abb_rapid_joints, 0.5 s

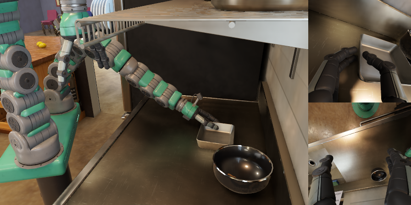R joints 38 -1 2 17 -4 38 -89, 314 -450 1262, 0 0 -100, 64 76 0, 126, tips 0 -75 146, 12 74 147, -12 74 147. L joints -13 15 -22 21 -8 -7 147, 769 -279 937, 74 -53 -42, -45 -85 28, 12, tips 0 15 146, 12 -13 146, -12 -15 146. Camera 404 -1084 1448, 13 90 -42, 99 -16 -4
T_ROB_R: MoveAbsJ [38.1,-0.7,1.6,16.9,-3.6,38.1,-89.3], vmax, fine, tool0;
T_ROB_R: g_MoveTo 126.1;
T_ROB_R: Set_thumb [0.0,-74.9,145.6];
T_ROB_R: Set_index [11.5,73.6,146.7];
T_ROB_R: Set_middle [-11.5,73.6,146.7];
T_ROB_L: MoveAbsJ [-12.8,14.9,-22.4,21.2,-7.6,-7.3,147.1], vmax, fine, tool0;
T_ROB_L: g_MoveTo 12.2;
T_ROB_L: Set_thumb [0.0,15.3,145.6];
T_ROB_L: Set_index [11.5,-13.4,146.3];
T_ROB_L: Set_middle [-11.5,-14.8,146.4];

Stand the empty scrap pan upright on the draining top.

T_ROB_L: MoveAbsJ [-19.1,12.5,-18.9,24.8,-10.6,-9.3,147.4], vmax, fine, tool0;
T_ROB_L: g_MoveTo 23.8;
T_ROB_L: Set_thumb [0.0,20.2,145.6];
T_ROB_L: Set_index [11.5,-19.2,146.3];
T_ROB_L: Set_middle [-11.5,-18.8,146.3];
